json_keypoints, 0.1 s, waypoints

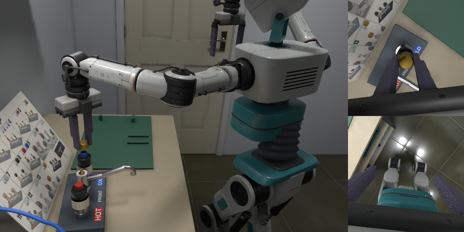R 302 40 362, 0 0 -100, 0 -100 0, 128. L 140 719 166, 0 0 -100, 29 -96 0, 31. Base. Camera -692 910 685, 76 -48 -45, -51 -86 6
{"right": {"points": [302.0, 39.9, 481.5, 301.9, 114.1, 361.7, 301.9, -33.9, 361.4]}, "left": {"points": [139.8, 719.5, 286.3, 147.5, 694.8, 166.4, 132.6, 743.5, 166.2]}, "base": [0.0, 0.0, 0.000]}

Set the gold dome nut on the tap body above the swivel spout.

{"right": {"points": [302.2, 40.2, 481.5, 302.2, 114.4, 361.6, 302.2, -33.6, 361.4]}, "left": {"points": [73.1, 746.9, 280.3, 82.3, 725.7, 160.2, 63.8, 768.5, 160.3]}, "base": [0.7, -0.1, 0.000]}
